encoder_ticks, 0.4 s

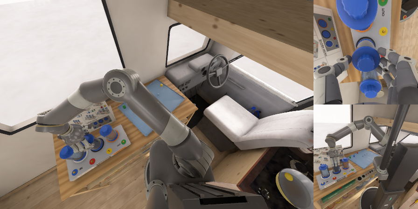R joints -46 53 47 85 -62 71 -117, 214 608 192, 0 0 -100, -94 -34 0, 82, tips 0 -53 176, 30 41 178, 0 53 178, -30 42 178. Torso joints 841. Base. Camera 10 154 897, 55 -2 -84, -5 -100 0
1524,2653,2579,3014,1347,2857,713,82,0,-53,176,30,41,178,0,53,178,-30,42,178,841,0,0,2048

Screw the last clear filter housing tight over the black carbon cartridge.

1491,2629,2520,3013,1411,2830,1109,64,0,-39,174,30,39,177,0,43,177,-30,39,177,841,0,0,2048
